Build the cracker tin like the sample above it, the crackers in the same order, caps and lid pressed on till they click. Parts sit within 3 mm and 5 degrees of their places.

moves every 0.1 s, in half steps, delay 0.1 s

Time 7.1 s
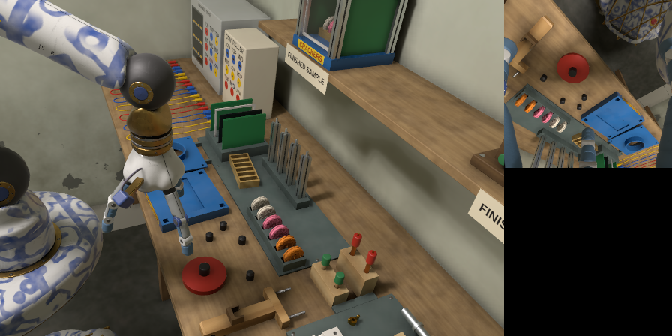C536 R471623379500600500431500572142t500418647i571541647m429541647e394533381

hold
B501504496
B505513487
B510526475
B516538464
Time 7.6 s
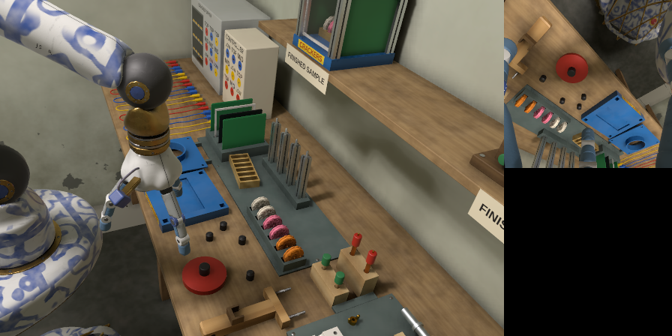C536 R469623380500600501433500574142t500418647i571541647m429541647e393533384

B520547455
B522552448
B523555446
B523555446
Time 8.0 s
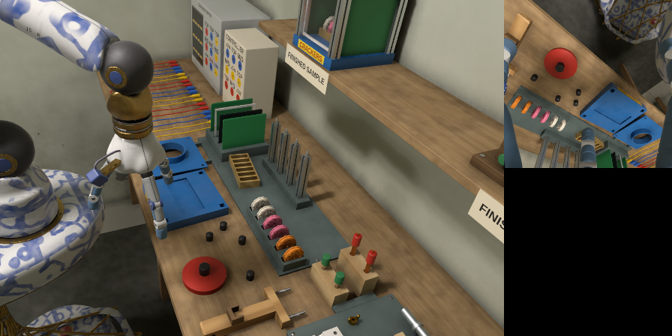C536 R461623390500600500444500583142t500418647i571541647m429541647e387533403

B522551450
B519544456
B514535465
B509524477
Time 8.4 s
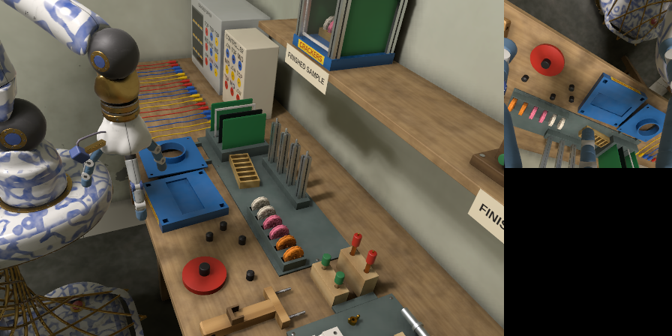C536 R454623401500600500457500590142t500418647i571541647m429541647e382533426

B504511490
hold
hold
hold
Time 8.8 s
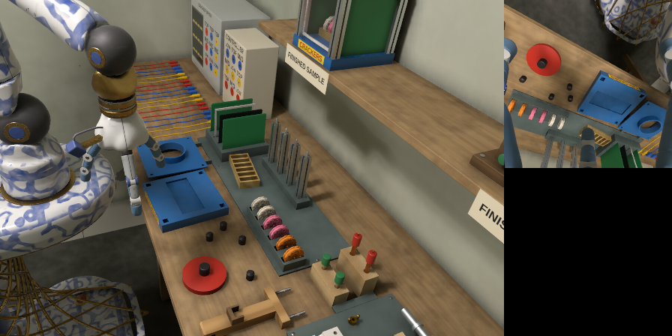C536 R452623403500600500459500591142t500418647i571541647m429541647e381533432

hold
E506496
E526481
E556459
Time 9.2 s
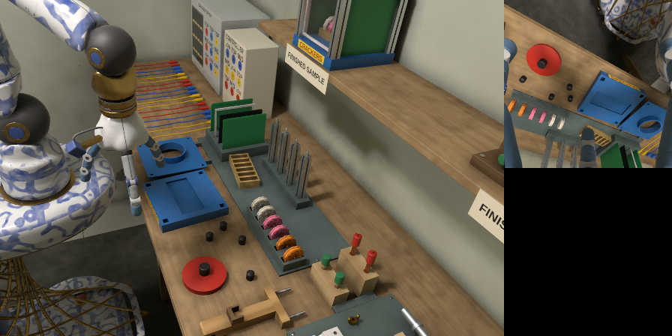C536 R452623403500600500459500591142t500418647i571541647m429541647e381533432

E581441
E588435
E573446
hold
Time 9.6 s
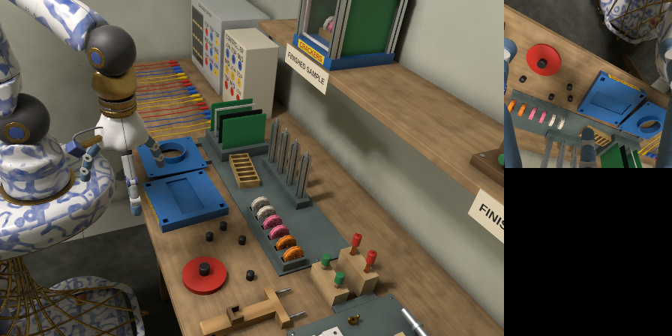C536 R452623403500600500459500591142t500418647i571541647m429541647e381533432

hold
hold
hold
hold
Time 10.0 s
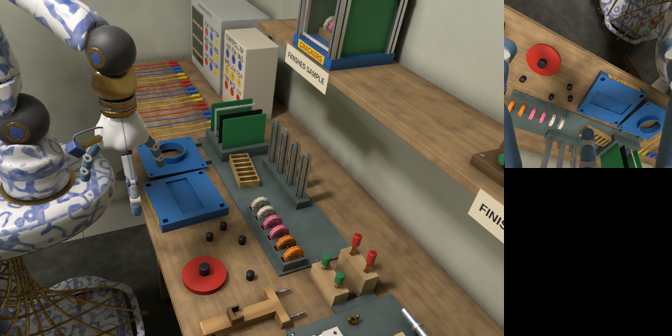C536 R452623403500600500459500591142t500418647i571541647m429541647e381533432

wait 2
R514508521500498500500t500504500i496498500m504498500
R529518545500494500500t500510500i492495500m508495500
R542526567500492500500t500512500i490494500m510494500
R551528577500492500500t500510500i491495500m509495500
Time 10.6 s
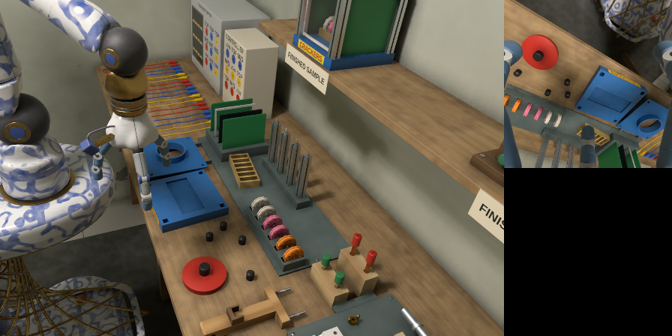C536 R457626410500600500457500590133t500425647i564537647m436537647e384532433

R553530584500490500500t500507500i491495500m509495500
R556534588500490498500t500505500i491495500m509495500
R556534588502490498500t500505500i491495500m509495500
R557532586502490498500t500506500i497498500m503498500
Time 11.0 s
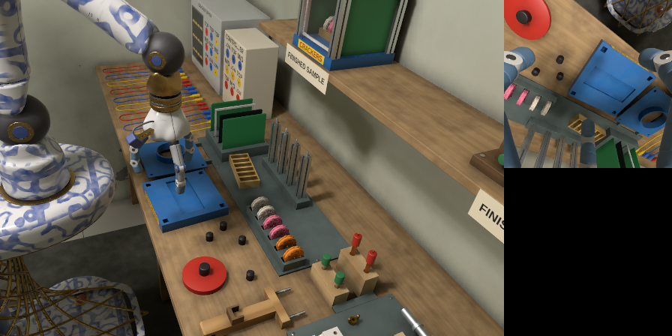C536 R469633429500600499450500587109t500435647i553531647m447531647e396532438

R557532586500490498500t500507500i497498500m503498500
R557532586500490498500t500498500i498499500m502499500
R556534588502488498500t500503500i489494499m511494499
R556534588502488498500t500501500i499499500m501499500
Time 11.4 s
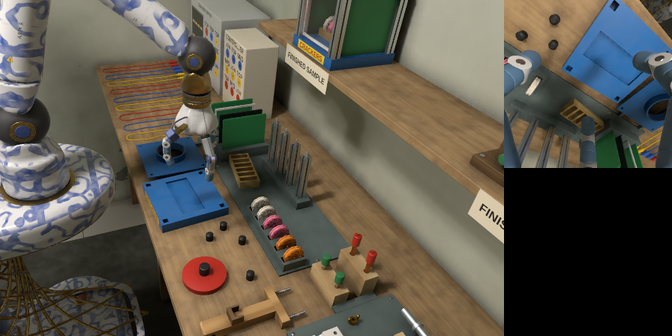C536 R481640448500600499443500582100t500439647i549528647m451528647e410535447

R557532586500490498500t500504500i498499500m502499500
R557532586500490498500t500503500i504502500m496502500
R557532586502490498500
R555532586502490498500
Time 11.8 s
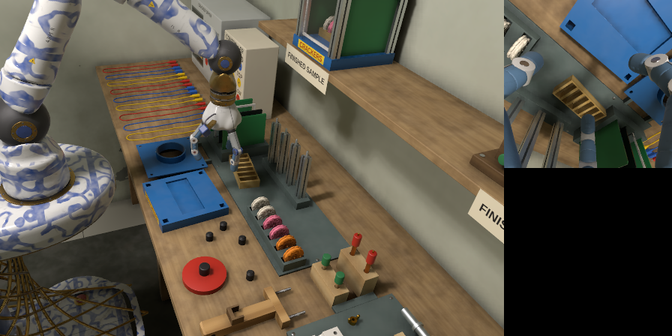C536 R493648467499600499437500578094t500443647i547527647m453527647e423542458

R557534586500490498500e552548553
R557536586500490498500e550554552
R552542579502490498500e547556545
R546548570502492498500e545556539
